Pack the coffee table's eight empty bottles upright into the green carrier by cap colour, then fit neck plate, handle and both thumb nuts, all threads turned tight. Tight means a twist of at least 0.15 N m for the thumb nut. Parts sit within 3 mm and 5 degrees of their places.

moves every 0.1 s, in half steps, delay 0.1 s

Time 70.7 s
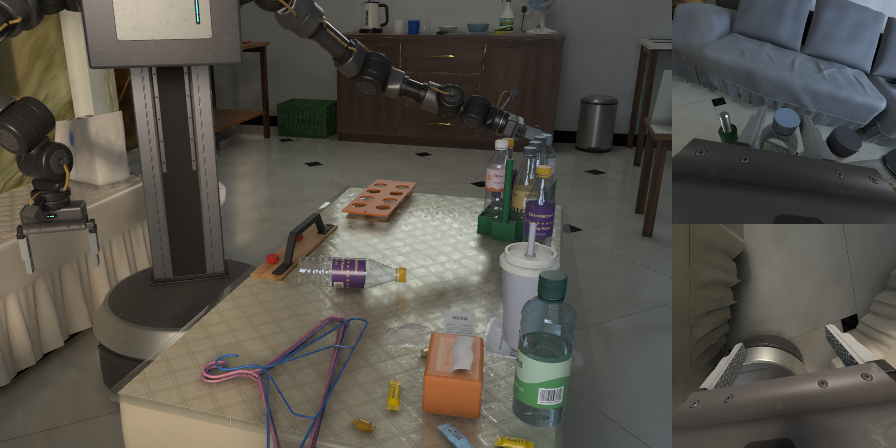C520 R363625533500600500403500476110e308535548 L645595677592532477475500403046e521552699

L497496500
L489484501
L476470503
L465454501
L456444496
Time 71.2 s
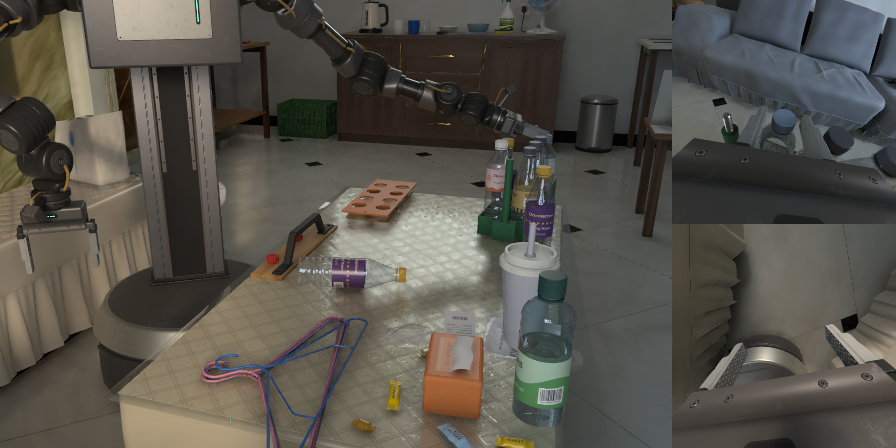C520 R363625533500600500403500476110e308535548 L642592677592532477475500403046e518552703

L448434481499498501500
L441432464500498503500
L441444440502498504500
L443458423502498507500e485506505
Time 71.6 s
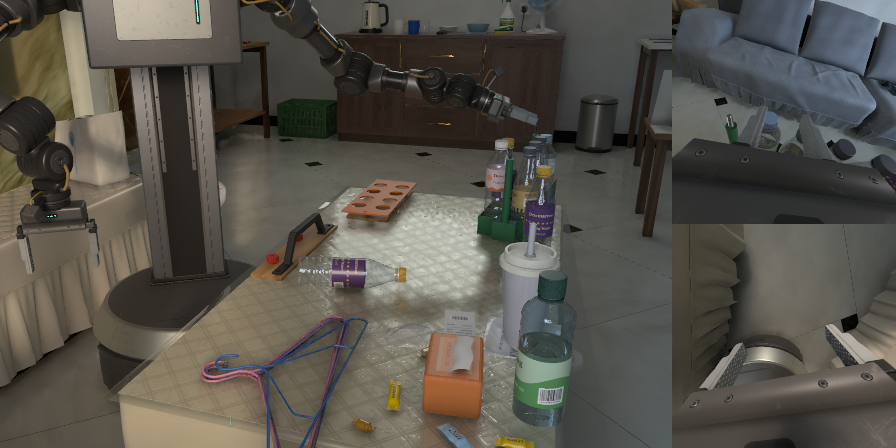C520 R363625533500600500403500476110e308535548 L631579674592533478476500403046e509553713

L446476410501498508500e498510490
L449490404501498511500
L450502402501498514500
L450506402502498515500
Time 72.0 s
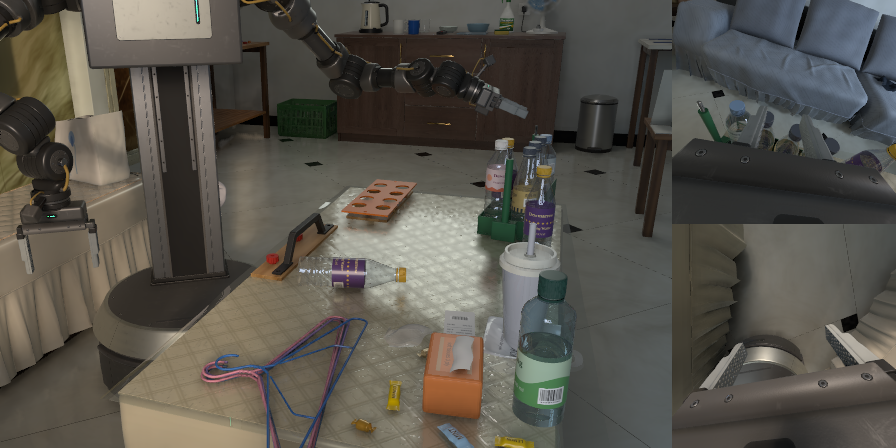C520 R363625533500600500403500476110e308535548 L619573656590539480478499402046e507555712

L449514404502498515500
L447520405502498515500
L446524407503498518500e518518446
L443526407503498518500
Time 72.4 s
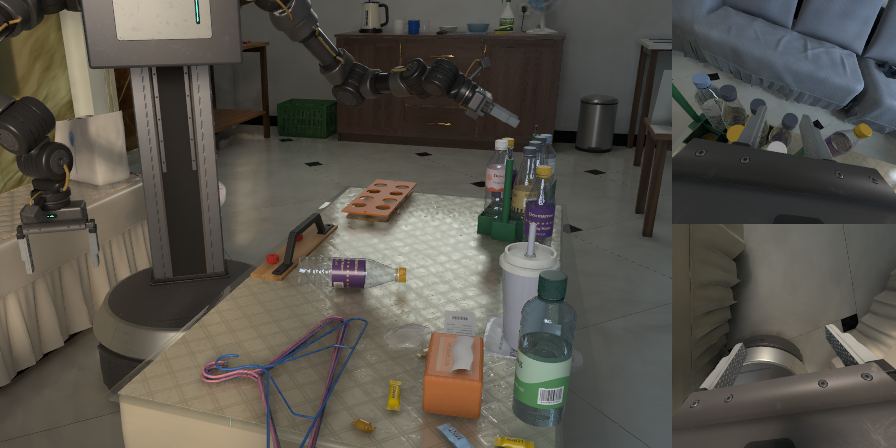C520 R363625533500600500403500476110e308535548 L608575636585549482480499402046e510560702

L442528409501498520500
L442532411503500521500
L441534413503500521500
L437536415503498521500
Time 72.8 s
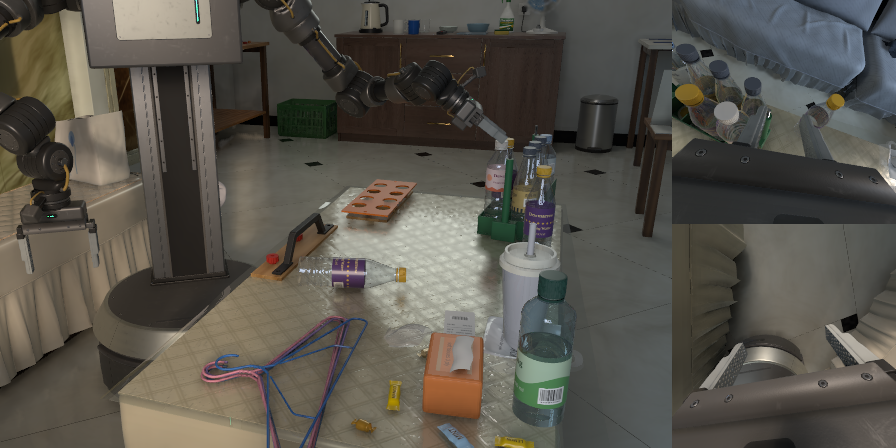C520 R363625533500600500403500476110e308535548 L596581616578561485482498402046e512565689

L435538416503498524500
L434538418503498524500
L431540418503498524500
L430540422504498525500
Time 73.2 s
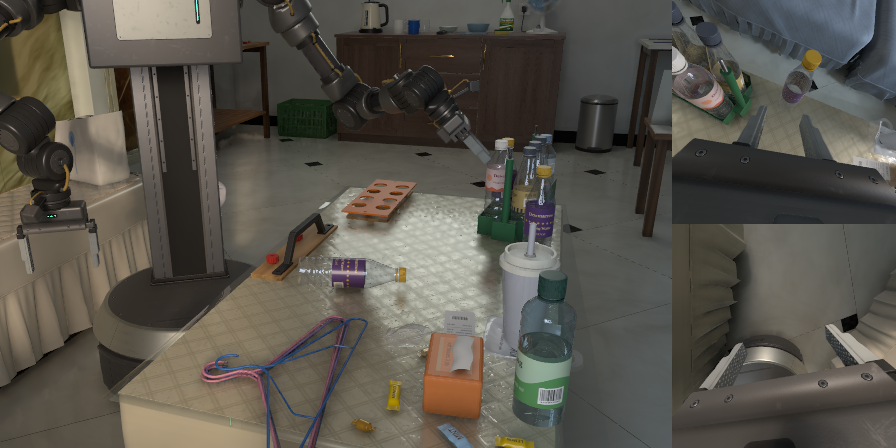C520 R363625533500600500403500476110e308535548 L580591596565575488484498401046e510571667

L429542424503500527500
L426544424503500527500
L425546425503498527500
L425546428505498528500
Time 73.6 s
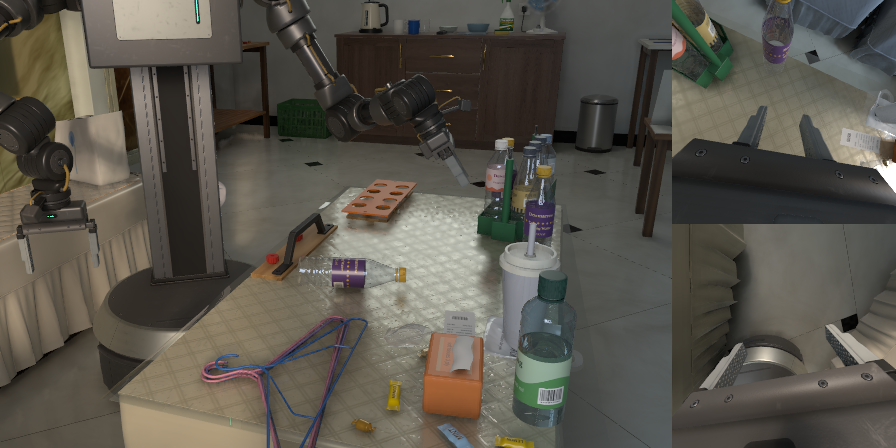C520 R363625533500600500403500476110e308535548 L566599582552585490485498401046e505574654

L425548431503498530500
L425550434505498531500
L422556437505498531500
L424558441503498532500
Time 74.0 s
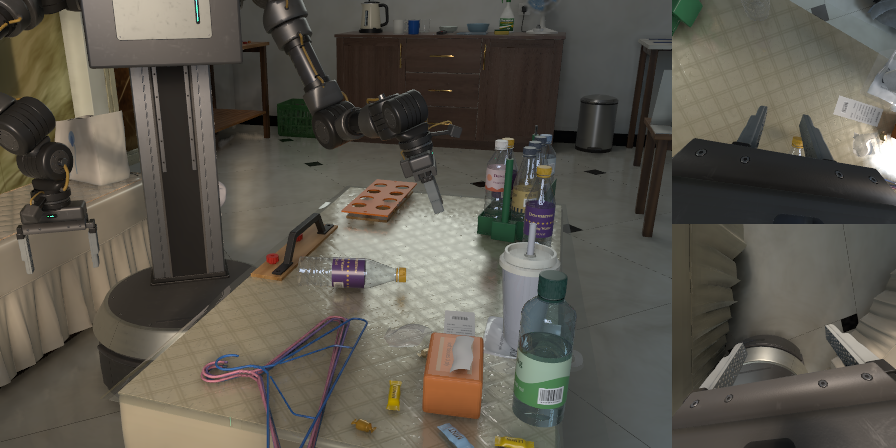C520 R363625533500600500403500476110e308535548 L550609567532594494488498401046e497576637

L429562448505498534500
L435564456505498534500
L456558472505500528500
L475544486503500521500
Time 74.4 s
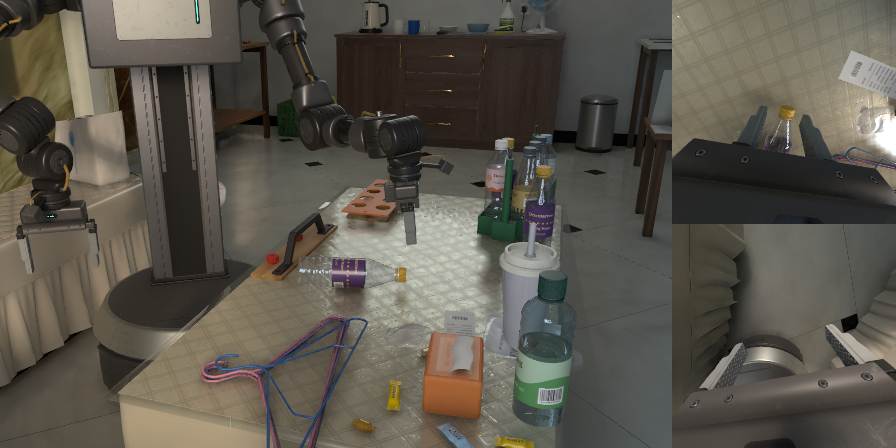C520 R363625533500600500403500476110e308535548 L534624555506600499490500401046e488573620

L491522495
hold
L501500501
hold
hold
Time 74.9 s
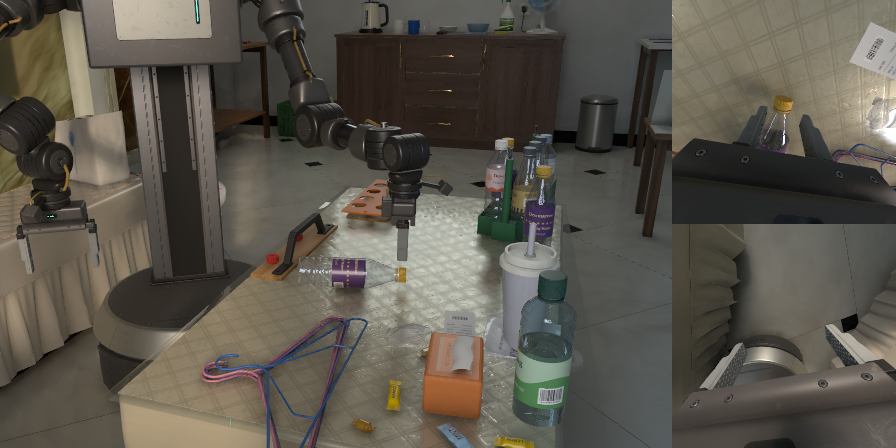C520 R363625533500600500403500476110e308535548 L532628554500600500490500401046e488572618

hold
L500498503
hold
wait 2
L500516500
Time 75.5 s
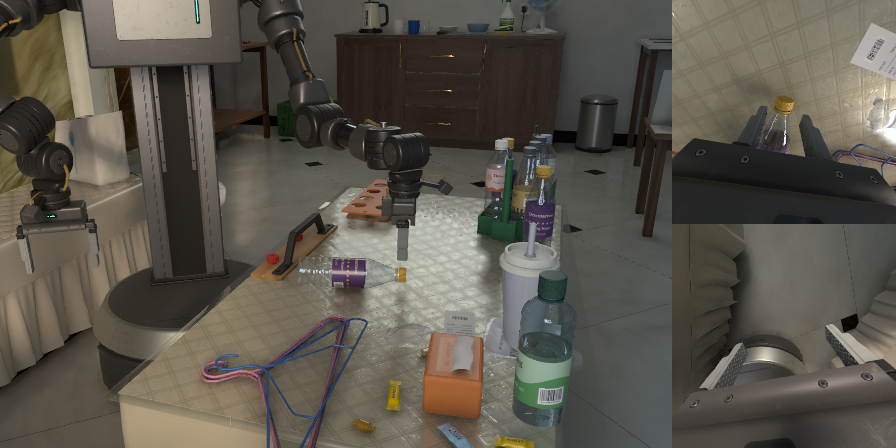C520 R363625533500600500403500476110e308535548 L532628554500600500490500401046e488572618

L501534501
L501542501
L501544501
L499544501
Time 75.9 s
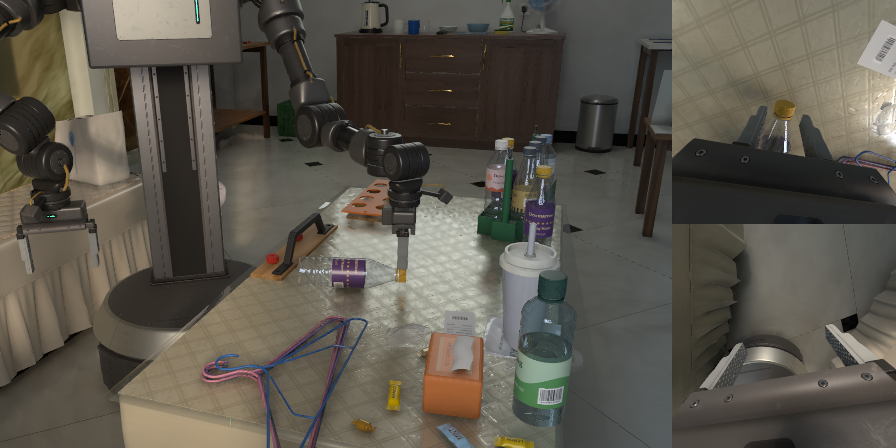C520 R363625533500600500403500476110e308535548 L532635555500600500490500401046e489571618

L499540501
L500530500
L500520500
hold
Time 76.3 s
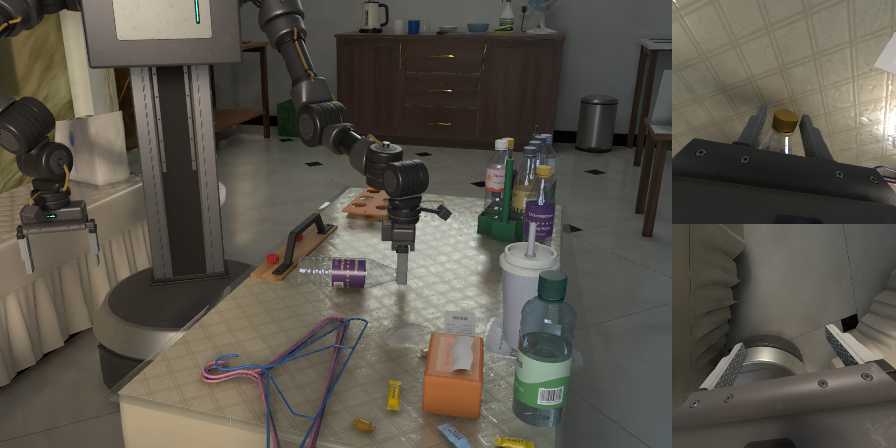C520 R363625533500600500403500476110e308535548 L532643555500600500490500401046e490571617

hold
hold
L500500500499500501481
hold
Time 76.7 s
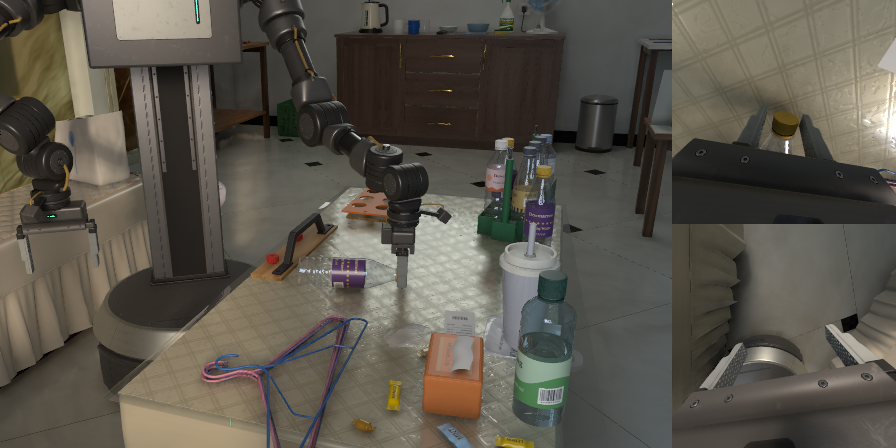C520 R363625533500600500403500476110e308535548 L532644555500600500490500401046e490571617

hold
hold
L500496500
L500478500501500499500
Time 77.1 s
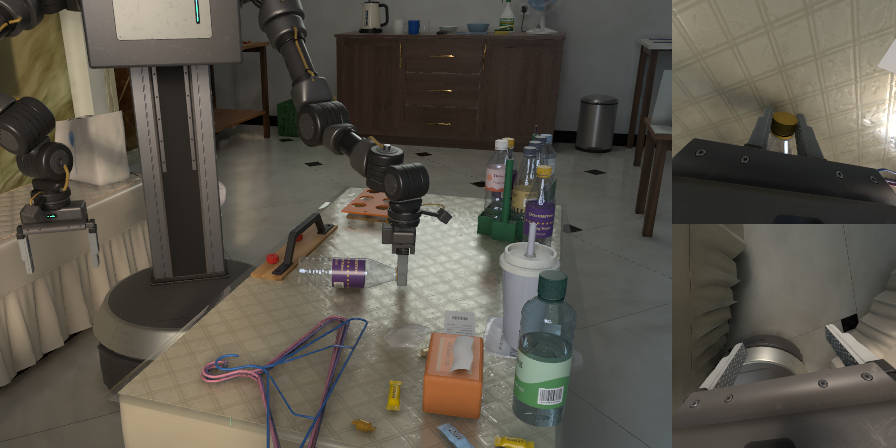C520 R363625533500600500403500476110e308535548 L532644555499600500490499401030e490571617

L503456505501500496500
L514442520499502489500
L528436538500504482500
L542436561500504476500
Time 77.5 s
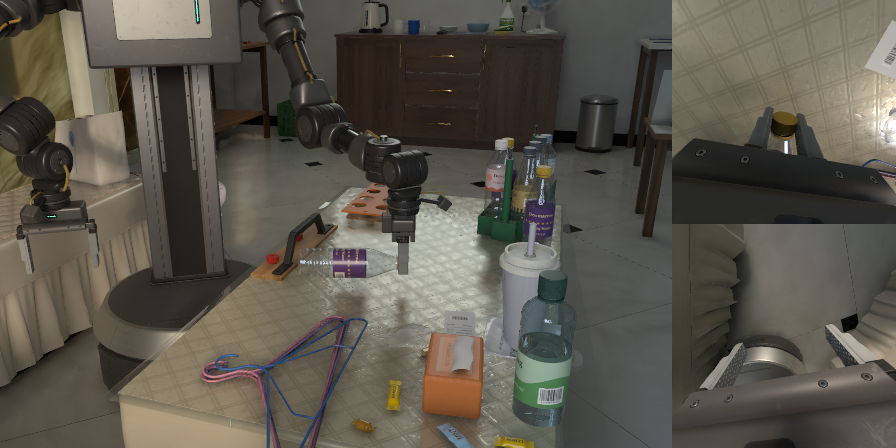C520 R363625533500600500403500476110e308535548 L534634557505600499489500401030e488574624

L550442576500504476500
L558448586500506473500
L558452586500506473500
L558456589500506473500
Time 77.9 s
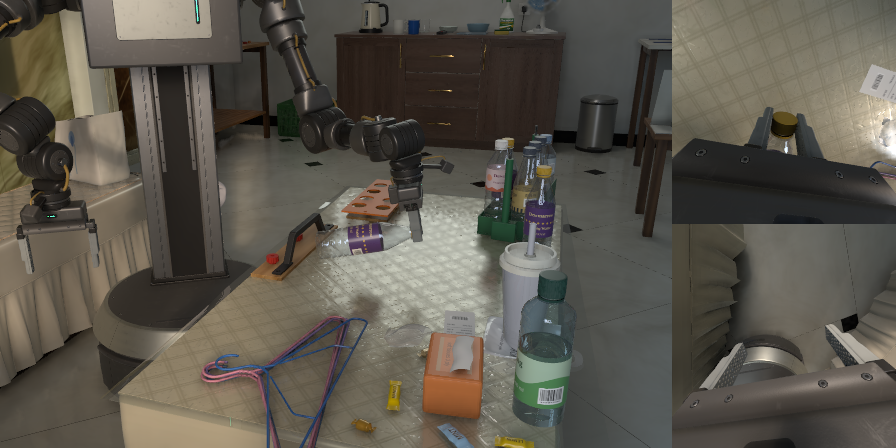C520 R363625533500600500403500476110e308535548 L545622573524597498485502401030e491579642

L558458591498506475500
L558460591498506475500
L558460591497504473500
L557460590498504472500
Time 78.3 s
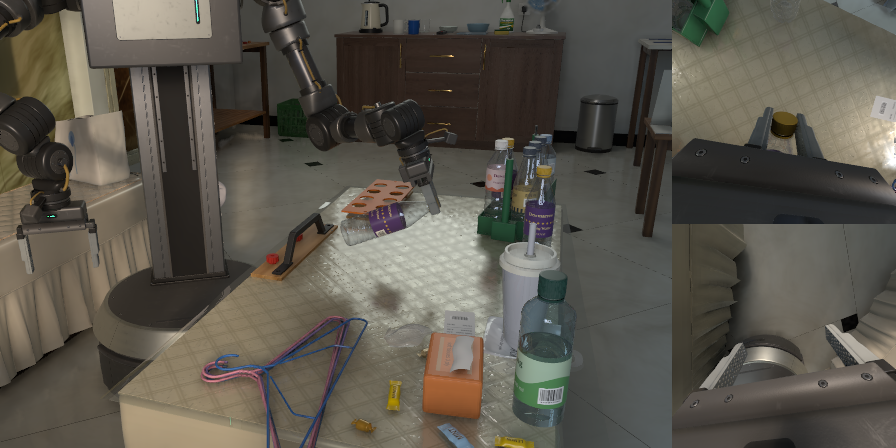C520 R363625533500600500403500476110e308535548 L557613592542591495481503402030e494580662

L555460592498506472500
L554460590497506473500
L554460590497506473500e509476599
L554458590497506473500e518462609
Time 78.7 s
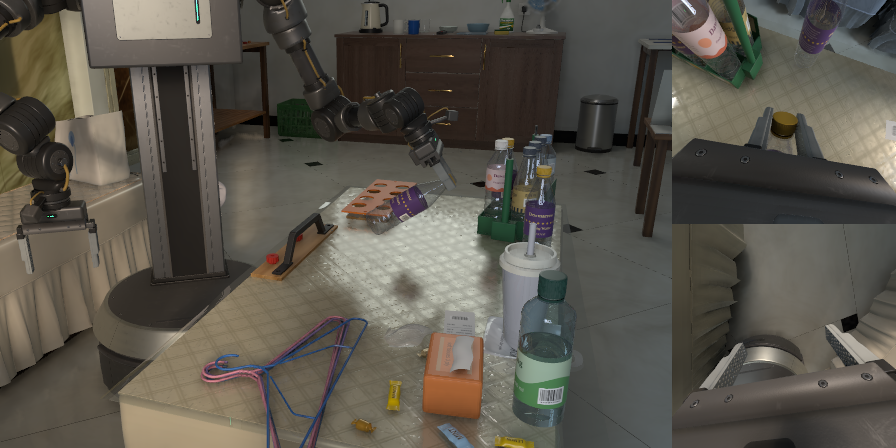C520 R363625533500600500403500476110e308535548 L569604611559581491478505403030e496576683

L555458592497506473500e520446616
L552460589495506472500e516436615
L552456589494506471500e511428614
L554454590494506471500
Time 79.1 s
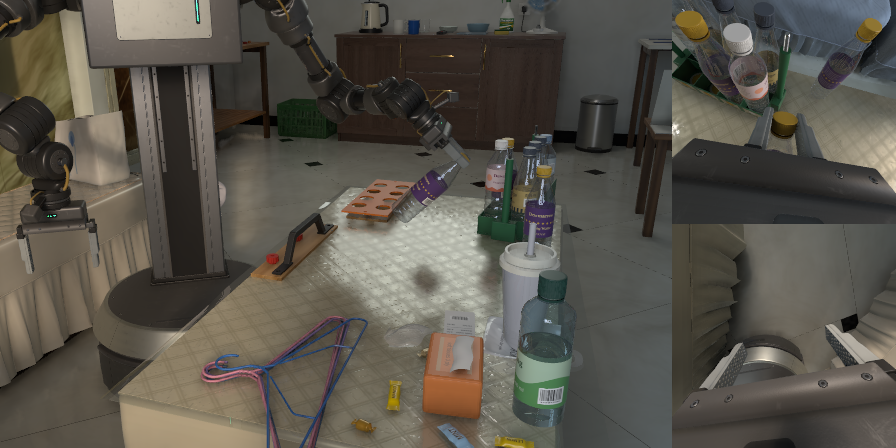C520 R363625533500600500403500476110e308535548 L581596631573567485475507404030e500563707

L552454589494506471500
L554454590495506469500
L554452587494506468500
L556452587491506468500
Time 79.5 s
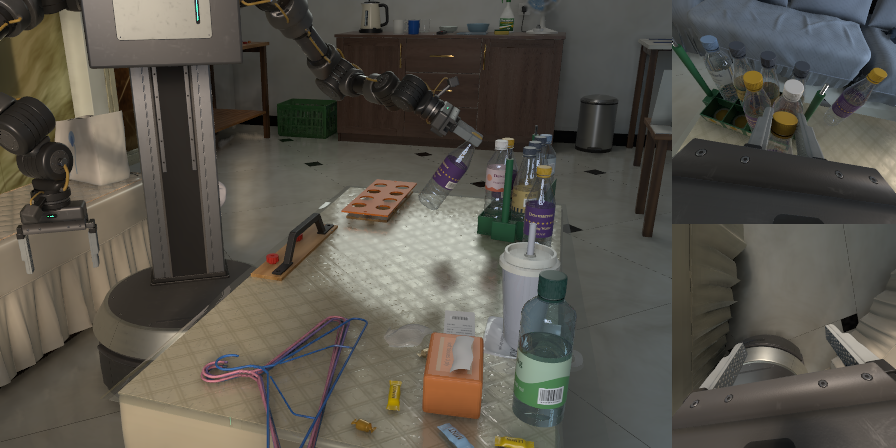C520 R363625533500600500403500476110e308535548 L591587647584551480472508404030e497555720

L558452586489506467500e477476535
L560454580488504465500e486486522
L564458570485504465500
L567468551484502467500
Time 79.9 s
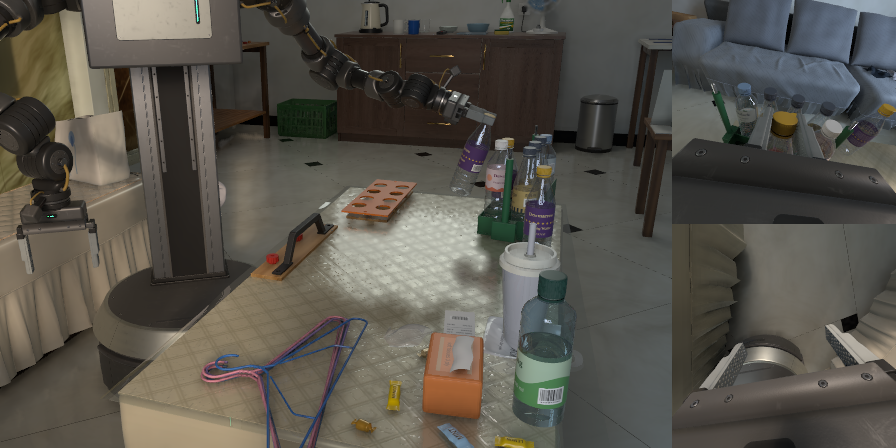C520 R363625533500600500403500476110e308535548 L605576667593524472470507405030e492550727

L569480531481500470500
L560496510483496477500
L546506496488496487500
L526506491493498493500
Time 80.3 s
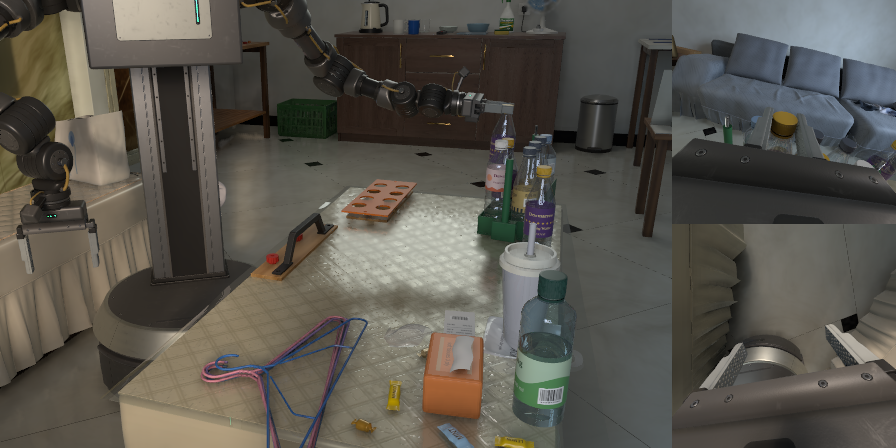C520 R363625533500600500403500476110e308535548 L619573673596502471471502404030e497557718

hold
hold
hold
hold
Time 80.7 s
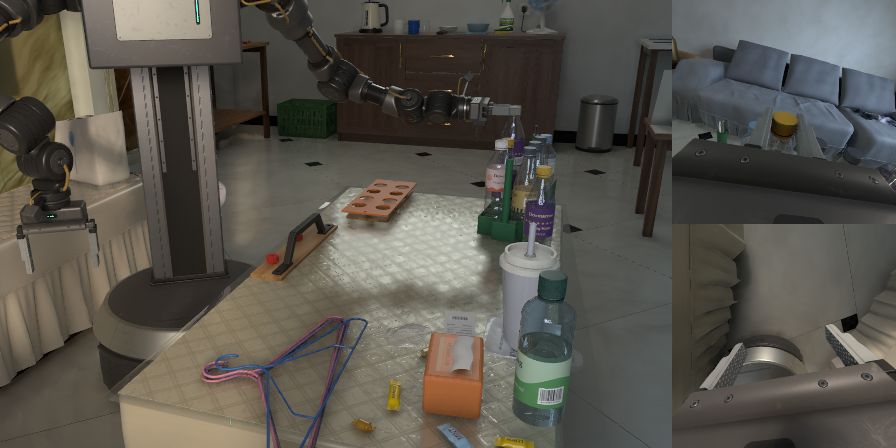C520 R363625533500600500403500476110e308535548 L621573672596500471471500404030e498558716

hold
hold
L500502500
hold
hold
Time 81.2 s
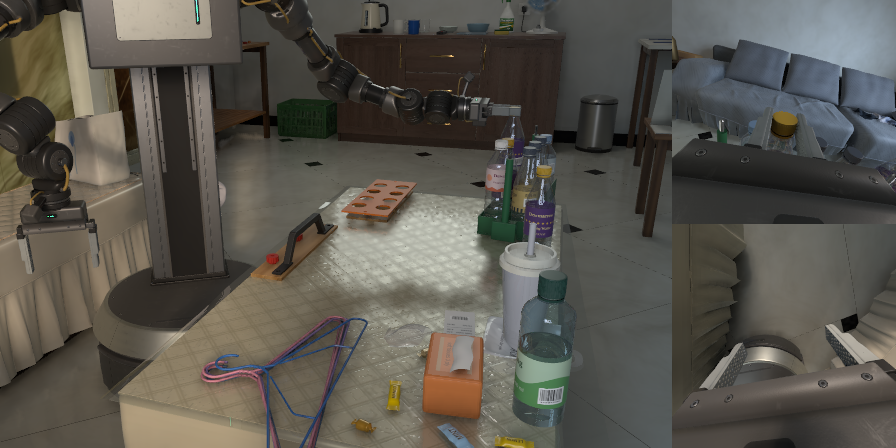C520 R363625533500600500403500476110e308535548 L621573672596500471471500404030e498558716

hold
L499514492501500499500
L500532484
L501546487501500499500
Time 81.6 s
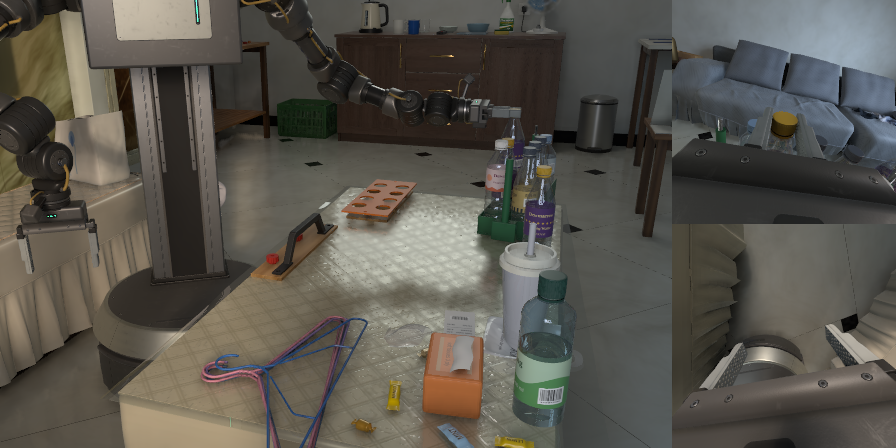C520 R363625533500600500403500476110e308535548 L621577670596500471471501404030e499560714

L501550493
L500550497
L500546500
L499536499
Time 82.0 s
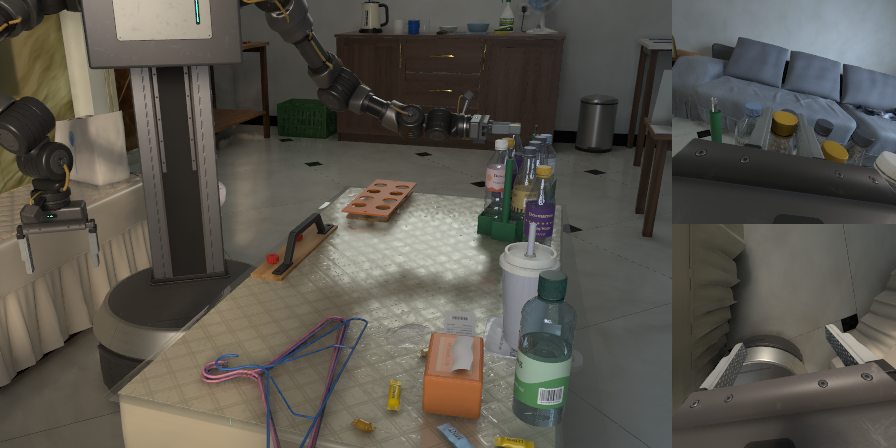C520 R363625533500600500403500476110e308535548 L621586669596499471471501404030e499563709

L499526499
L499514501
hold
L500500500
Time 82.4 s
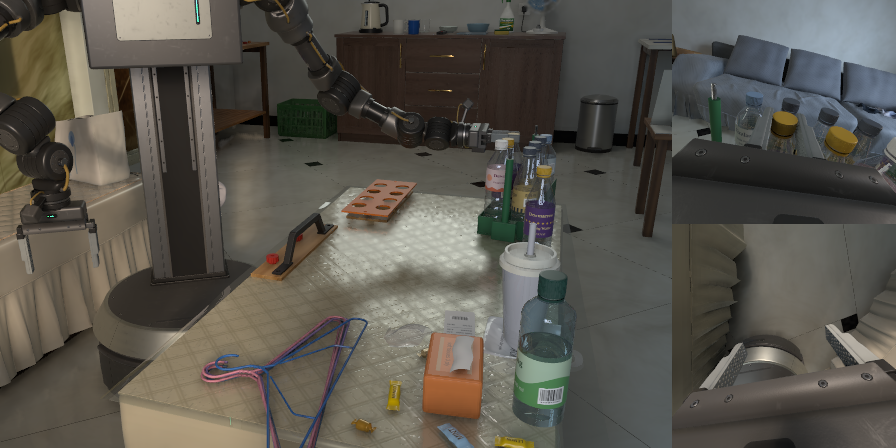C520 R363625533500600500403500476110e308535548 L621591669596499471471501404030e499565706

hold
L500500500501500501516
hold
hold
hold
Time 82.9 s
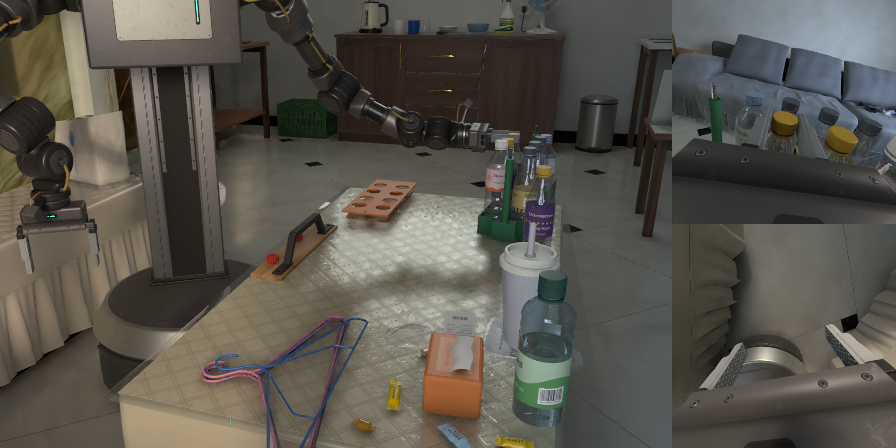C520 R363625533500600500403500476110e308535548 L621591669596500471471502404046e499565706

L499496499
L493478499498500496500
L486460495498498493500
L484442475499500492500
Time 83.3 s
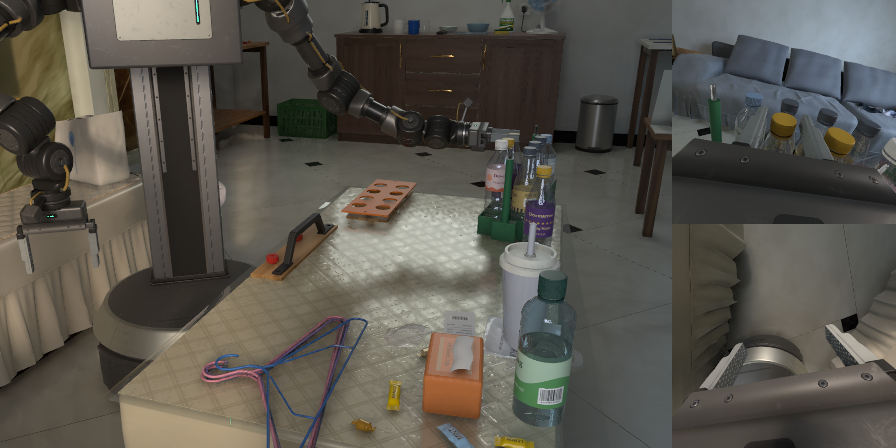C520 R363625533500600500403500476110e308535548 L620588669596498471471501404046e497565708

L486434453501500490500e498494509
L484440424501502493500
L481454406500504494500
L477472397500504497500
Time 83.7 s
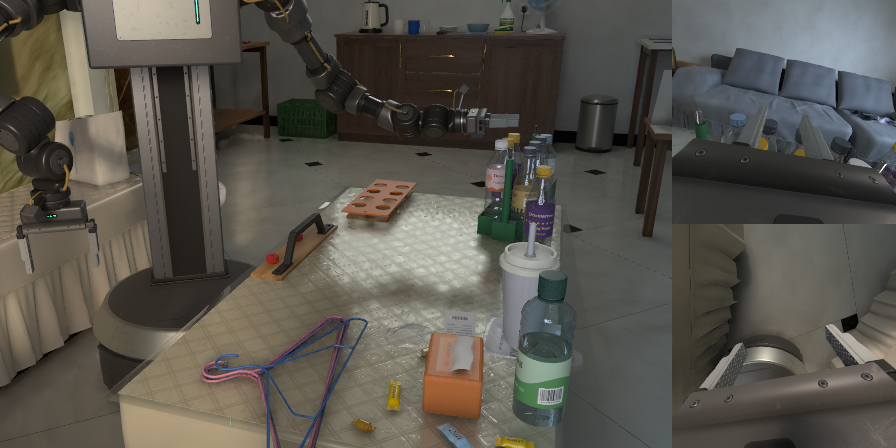C520 R363625533500600500403500476110e308535548 L617577660596494471471503404046e497564708

L474488394500504500500
L471500391500506500500
L471508391500506500500
L469518393500506503500
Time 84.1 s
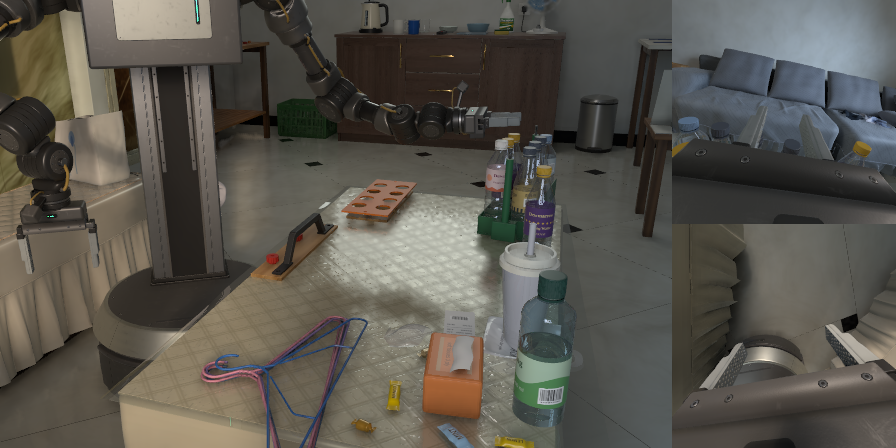C520 R363625533500600500403500476110e308535548 L611573634594493468468503405046e497571695

L468524394500506503500
L470528396500506503500
L472534395499508504500
L477540397499508507500
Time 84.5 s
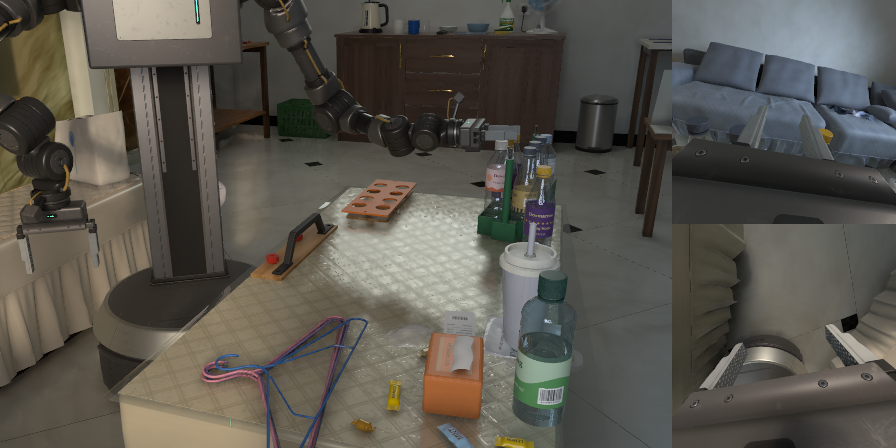C520 R363625533500600500403500476110e308535548 L604579612593495464464503407046e496577680

L484540406499508507500
L498534426499508507500
L508526448500508506500
L510514474502506504500
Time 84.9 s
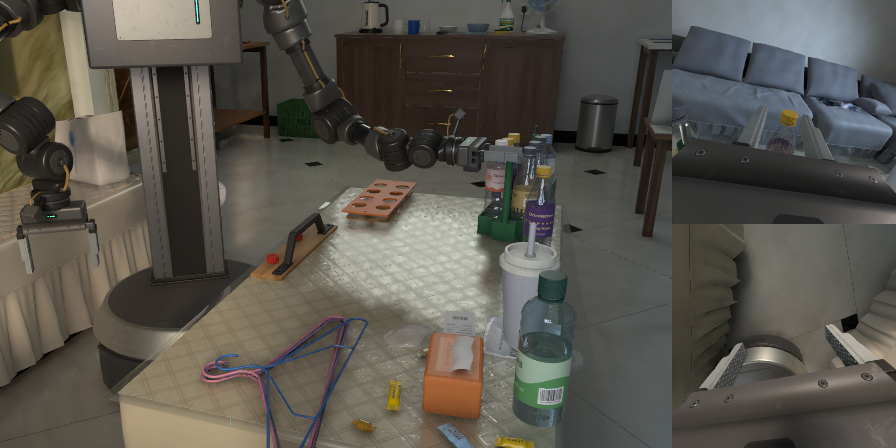C520 R363625533500600500403500476110e308535548 L602587594591499459459500409046e497578668

L504506493500502503500
hold
hold
hold
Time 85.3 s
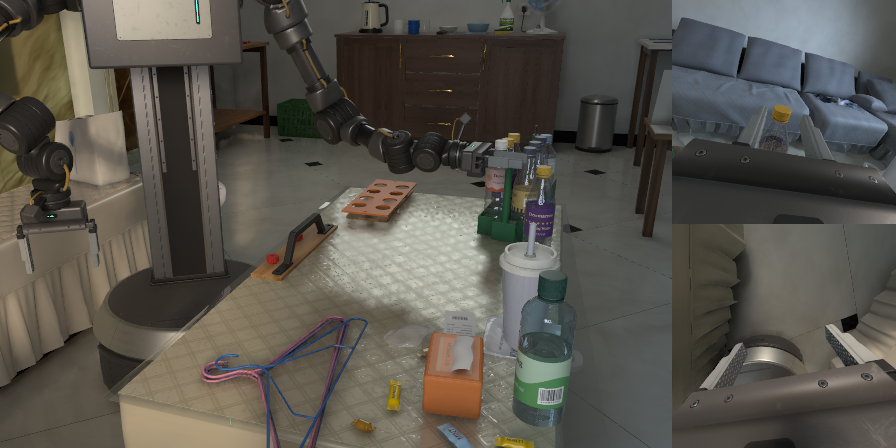C520 R363625533500600500403500476110e308535548 L603588592590500457457500410046e498578667

hold
L514504493
L530508487
L539510483
L540512482
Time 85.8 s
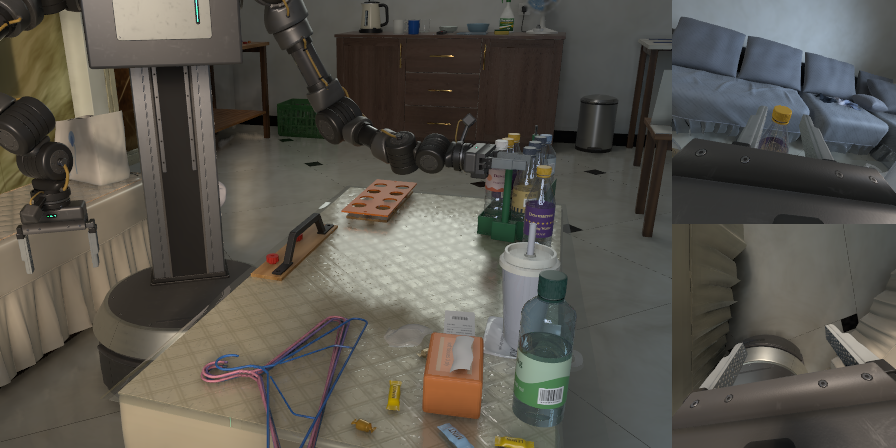C520 R363625533500600500403500476110e308535548 L607589590590500457457500410046e501577663

L537512482
L533512484
L526508488
L515506492
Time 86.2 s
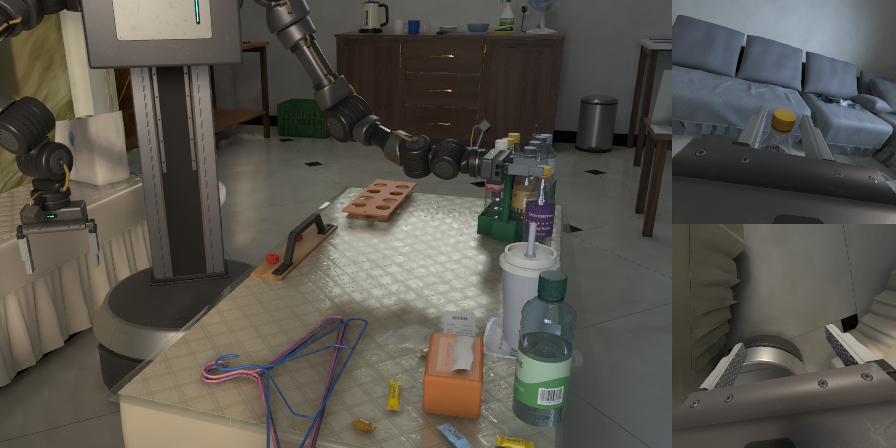C520 R363625533500600500403500476110e308535548 L614591586590500457457500410046e505574657

L507502495
hold
hold
L499500501500500500481
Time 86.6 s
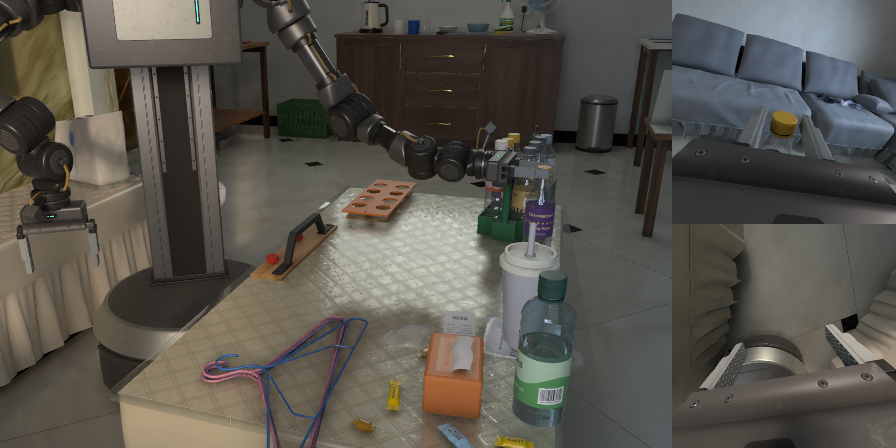C520 R363625533500600500403500476110e308535548 L616592585590500457457500410046e507573654

hold
hold
hold
hold
hold
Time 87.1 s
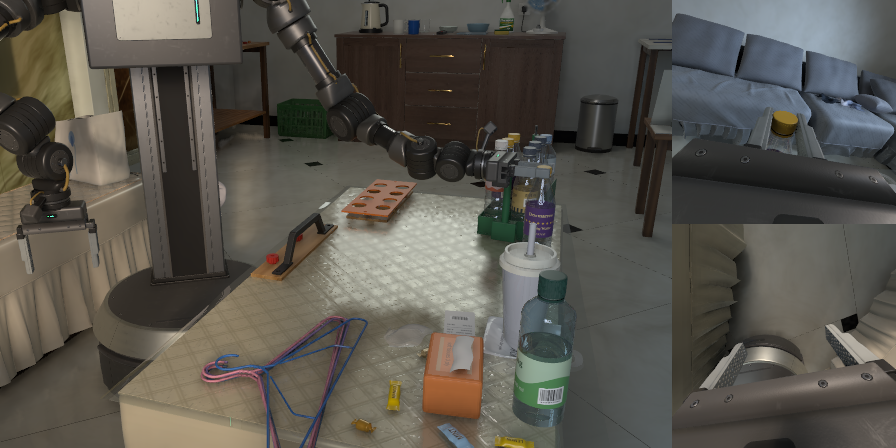C520 R363625533500600500403500476110e308535548 L616592585590500457457500410030e507573654

L500496500
L500484500503500503500
L497468503506498502500
L484462515513494506500e498502541
L464462529518492510500
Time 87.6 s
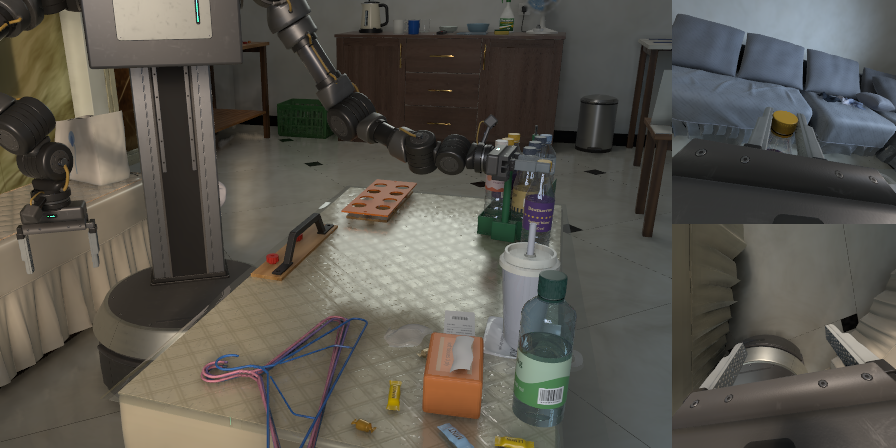C520 R363625533500600500403500476110e308535548 L615588586591503458458502409030e507573656

L443466546518492510500
L430468561512492508500
L427472574509494505500
L428474581507494504500
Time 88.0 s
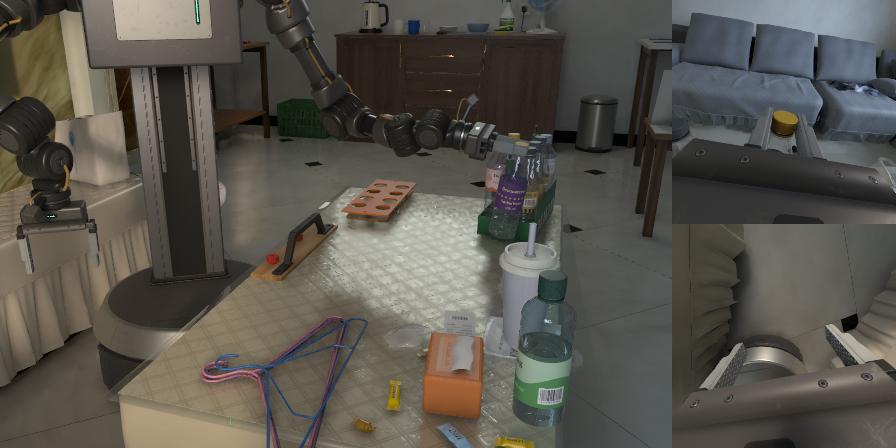C520 R363625533500600500403500476110e308535548 L600580599592515465463510408030e500576675

L440474586504496501500
L446476591504496501500
L455478599504496501500e463480596
L465480603503496500500
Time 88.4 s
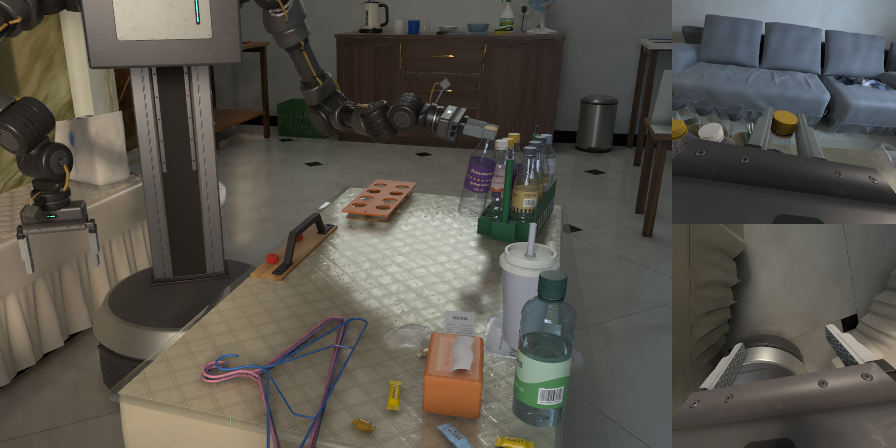C520 R363625533500600500403500476110e308535548 L589575618593518468465513407030e491575694

L478480606503496500500
L488480610503496500500
L501482608503496500500
L511484608503496500500
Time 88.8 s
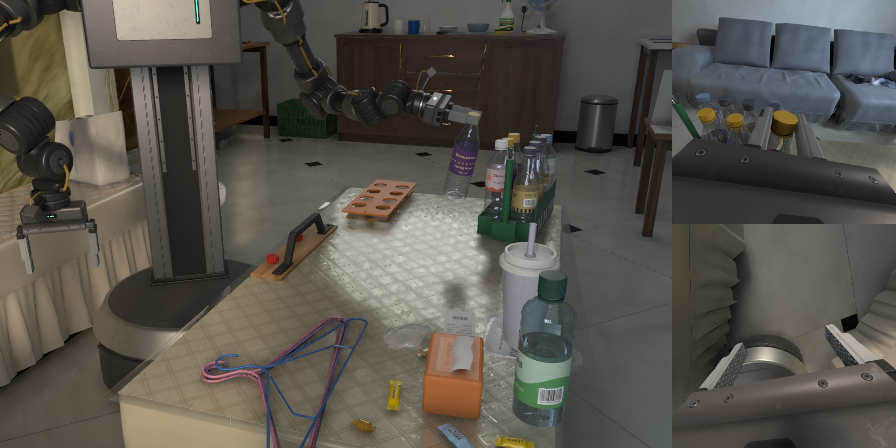C520 R363625533500600500403500476110e308535548 L586571638594519470467515407030e486568710

L524486606503496500500
L535490603501496501500e507426573
L549492599501496501500e515430559
L558494594501496499500e508458531
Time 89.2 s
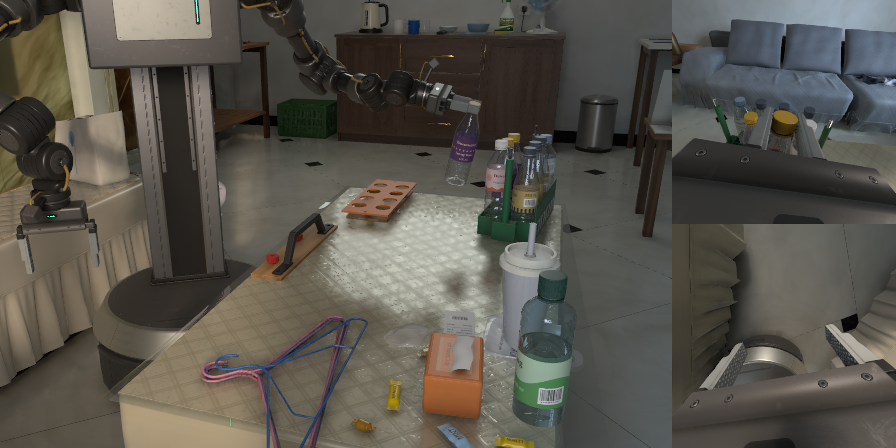C520 R363625533500600500403500476110e308535548 L593569663594520474470516406030e486550730

L568498587500494497500e506486508
L573502581497492497500e518494497
L582506570493492493500
L589512560490494491500
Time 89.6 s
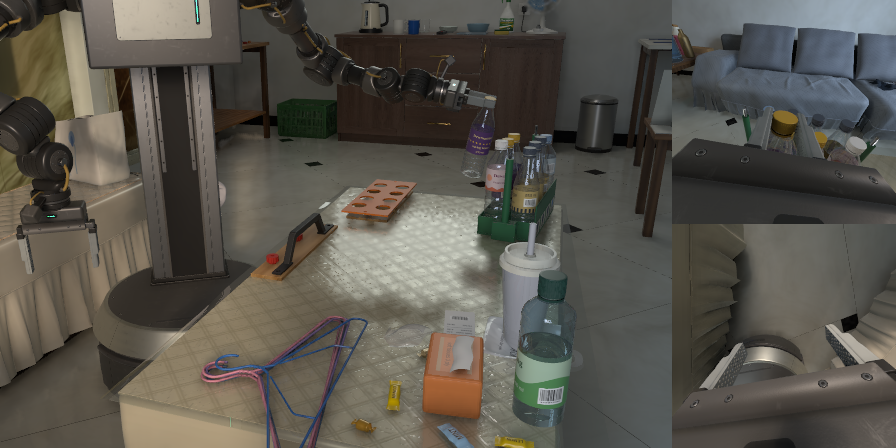C520 R363625533500600500403500476110e308535548 L609569680596516477475515404030e490548730

L591516545482494487500
L583520530479494484500
L562518515481494486500
L540512503485496490500
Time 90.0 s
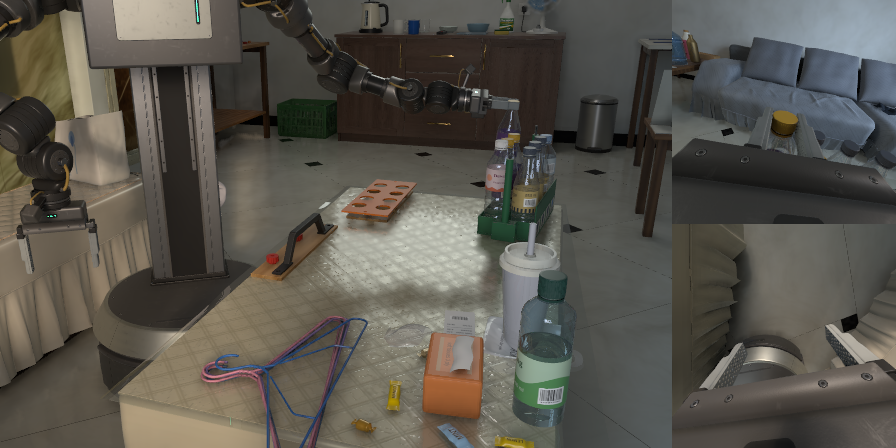C520 R363625533500600500403500476110e308535548 L626573687598504479479504402030e500554719

L520506499491498495500
hold
hold
hold
hold
